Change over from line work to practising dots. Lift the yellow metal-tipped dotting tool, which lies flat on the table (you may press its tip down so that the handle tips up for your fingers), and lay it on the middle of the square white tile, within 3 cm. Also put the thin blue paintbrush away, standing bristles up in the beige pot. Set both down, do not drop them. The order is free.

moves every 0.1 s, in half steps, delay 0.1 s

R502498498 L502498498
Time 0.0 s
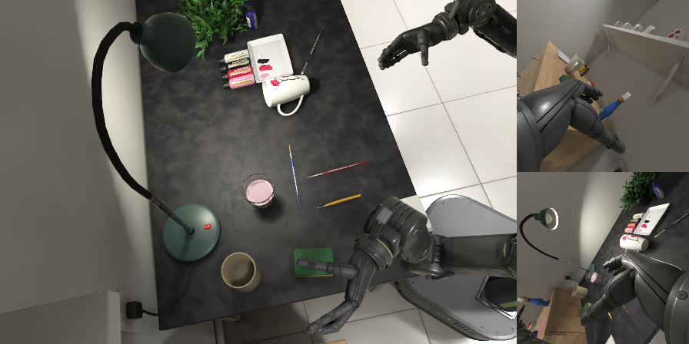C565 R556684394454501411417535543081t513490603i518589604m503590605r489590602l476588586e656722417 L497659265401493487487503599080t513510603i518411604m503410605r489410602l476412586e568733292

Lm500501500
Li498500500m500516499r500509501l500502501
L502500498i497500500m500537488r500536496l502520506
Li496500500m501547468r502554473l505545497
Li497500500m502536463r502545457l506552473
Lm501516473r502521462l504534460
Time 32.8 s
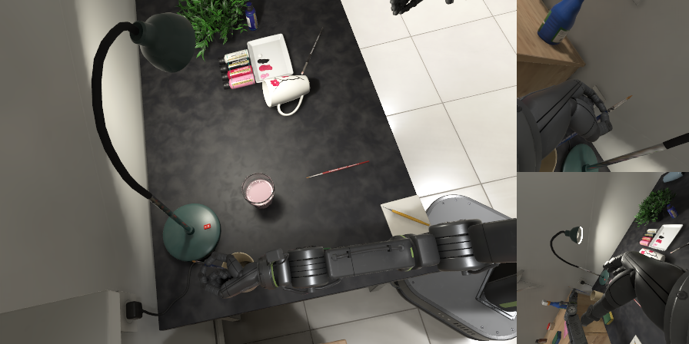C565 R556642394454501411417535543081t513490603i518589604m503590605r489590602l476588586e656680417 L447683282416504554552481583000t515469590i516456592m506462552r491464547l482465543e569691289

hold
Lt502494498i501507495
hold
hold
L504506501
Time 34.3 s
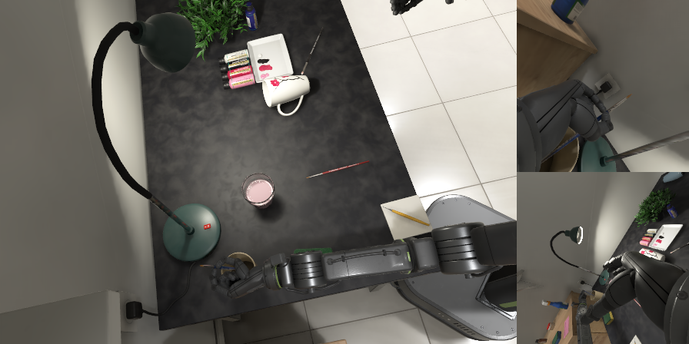C565 R556642394454501411417535543081t513490603i518589604m503590605r489590602l476588586e656680417 L448702284416507554552481583000t516469591i516456591m506462552r491464547l482465543e570692288

L498540498
L500526498
hold
L502506500t499494497
hold
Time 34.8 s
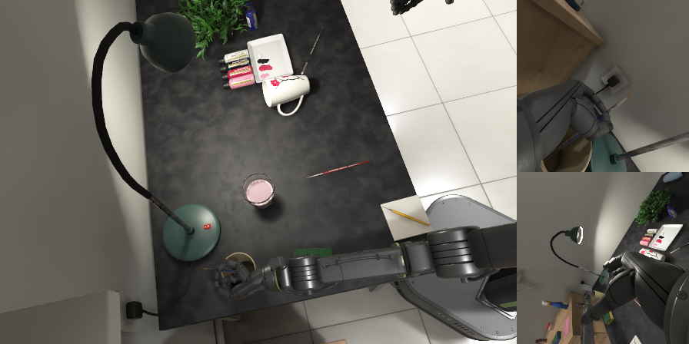C565 R556642394454501411417535543081t513490603i518589604m503590605r489590602l476588586e656680417 L446713284416508554551481584000t516469591i516456591m506462552r491464547l482465543e568691286

hold
hold
hold
Lt500497498i501503498
Lt501500500i500501500
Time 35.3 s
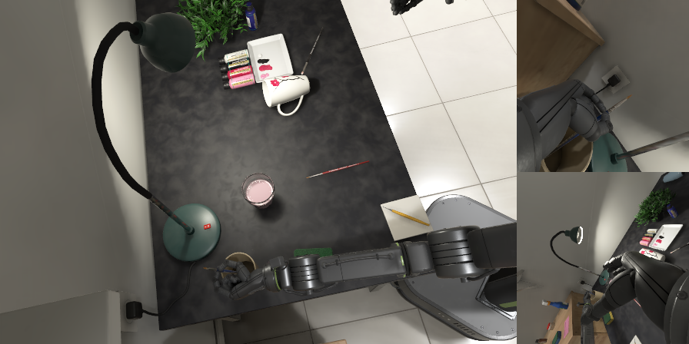C565 R556642394454501411417535543081t513490603i518589604m503590605r489590602l476588586e656680417 L447713284416508554551481584000t516469591i516456592m506462552r491464547l482465543e568691286

Lt500501500i500499500
Lt500502500i500498500
Lt500503500i500497500
L502498498t500505500i499492500m500501503r500501502l500501502
L509496495500500498500t499510500i498488500m500501505r500501503l500501503
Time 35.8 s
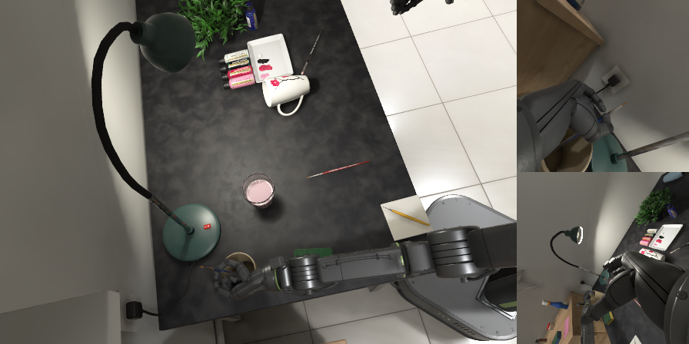C565 R556642394454501411417535543081t513490603i518589604m503590605r489590602l476588586e656680417 L447713284416508554551481584001t516472591i516454592m506462552r491464547l482465543e568691286

L515492490i498489500r500500504l501502503
L529482482t499505500i499493500m500500505r500500504l501501504
L537472477t499501500m500500505l500500503
L539448477
L533426480m500500503r500500502l500500501
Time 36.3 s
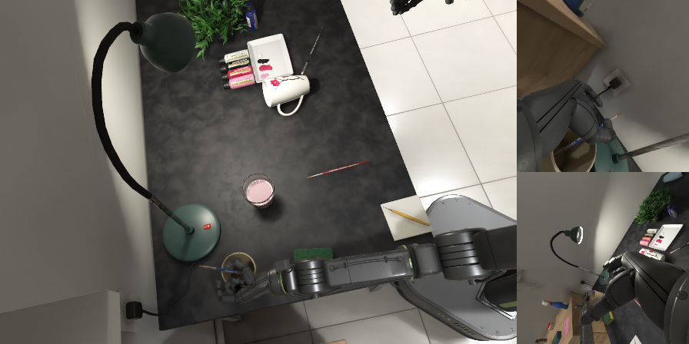C565 R556642394454501411417535543081t513490603i518589604m503590605r489590602l476588586e656680417 L450711282416509554551480584015t515480591i514441592m506464560r491465552l482467548e571693285

L522398487l501501502e522508499
L513376494e505502505
L506364497r500500501e491496509
L504364499500500502500e480490513
L502386498r500501501e478490513
